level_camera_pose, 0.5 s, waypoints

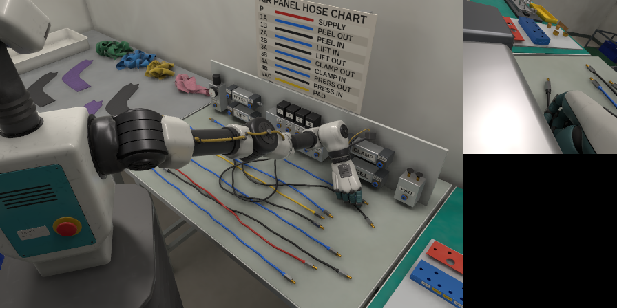R 327 858 797, 25 97 -1, -2 0 -100, 12, tips 17 30 106, 17 69 107, 7 44 75, -10 40 66, -21 39 59. Base. Camera 854, -5 63 78, 100 7 0
R582715449525597499498500400012t500500500i500500500m500500500r500500500l500500500 B500500500

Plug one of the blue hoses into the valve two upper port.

R582716449525597500498500400000t503524489i505475488m500500494r500500494l501501496
